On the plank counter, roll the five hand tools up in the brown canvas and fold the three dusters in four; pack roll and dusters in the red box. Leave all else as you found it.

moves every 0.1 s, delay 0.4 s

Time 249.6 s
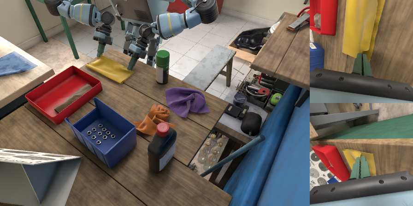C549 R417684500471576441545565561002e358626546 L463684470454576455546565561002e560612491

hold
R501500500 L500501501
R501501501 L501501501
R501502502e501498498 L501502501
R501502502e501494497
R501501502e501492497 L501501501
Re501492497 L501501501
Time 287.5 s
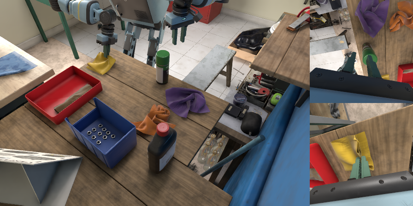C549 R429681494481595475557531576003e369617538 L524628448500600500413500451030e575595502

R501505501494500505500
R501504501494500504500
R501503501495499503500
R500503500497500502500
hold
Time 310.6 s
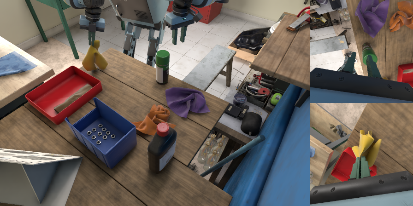C549 R418649477475596486594528521002e373599535 L524628448500600500413500451030e575595502

R493497492496489508500
R493498492496489508500
R493498491496489508500
R493498490496489508500
R493498490497489508500
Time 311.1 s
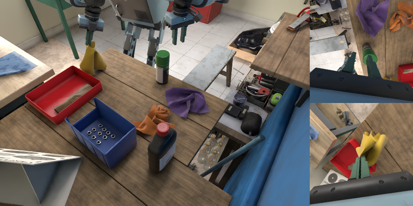C549 R414647473468591474583540539002e372596536 L524628448500600500413500451030e575595502

R493498491497489508500
R494498491496489508500
R494498491496489507500
R494498492497490507500
R495498493497492506500
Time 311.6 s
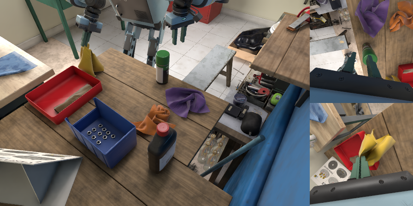C549 R410646468461584461567555551002e371593537 L524628448500600500413500451030e575595502

R497499495497494505500
R498499496498495503500
hold
R499500499
hold
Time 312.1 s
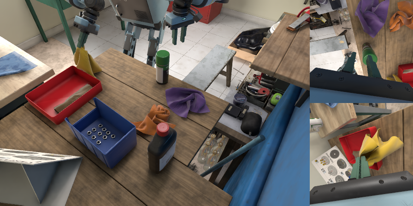C549 R407645464459576449548566558002e369592538 L524628448500600500413500451030e575595502

hold
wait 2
R503495502502499498500
R506489504504499495500
R509482506505498493500
R511480507507497491500
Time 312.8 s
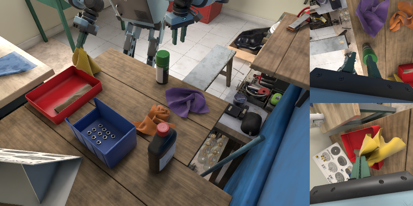C549 R407644463460574446544568559002e368592538 L524628448500600500413500451030e575595502

R514479507508497490500
R516481507508497489500
R520484507507497488500
R522487506507498488500
R526491505507498487500
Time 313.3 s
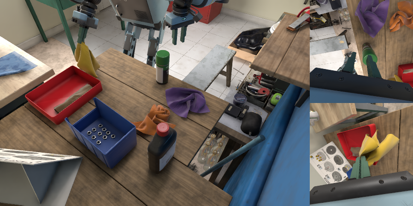C549 R410638465469581450549558565002e367589540 L524628448500600500413500451030e575595502

R528494504507498487500
R528495504507498487500
R528494504507498487500
R526495504506498488500
R523496503505498489500
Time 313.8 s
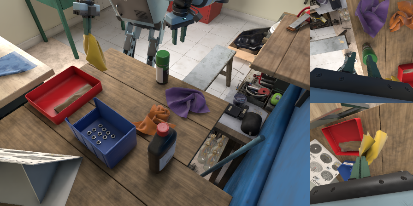C549 R421630468490592461556537574002e368588539 L524628448500600500413500451030e575595502

R516496502504499492500
R511497502503499494500
R506499501
hold
hold
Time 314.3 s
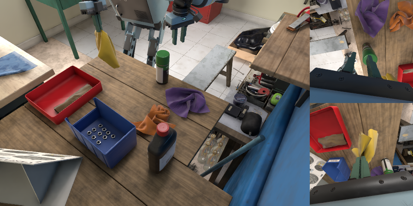C549 R435627470512595472559515579002e373591536 L524628448500600500413500451030e575595502

hold
hold
hold
hold
hold
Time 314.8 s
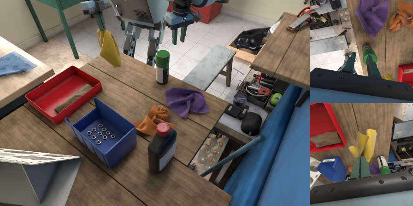C549 R438626471517595475559510580002e374592536 L524628448500600500413500451030e575595502

hold
hold
hold
hold
hold
